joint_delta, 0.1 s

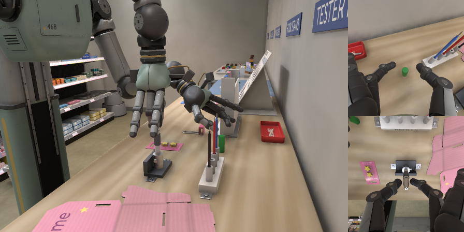R joints 112 25 -126 96 -61 16 -122, 556 -163 947, 0 -1 -100, 20 -98 1, 17, tips 0 -19 145, 23 103 129, 0 16 146, -23 99 132. L joints 17 5 -28 98 -6 -57 108, 674 6 904, 75 -29 -59, -36 -93 0, 45, tips 0 32 145, 23 -103 129, 0 -31 147, -23 -100 132. Torso joints 760. Camera 838 -689 1134, -39 88 -27, 92 40 -3

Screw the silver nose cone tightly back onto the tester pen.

R514491474504526510250500t500500500i500500500m500500500r500504496 L500500500499500501500501t500499500i500500501m500499500r500497497
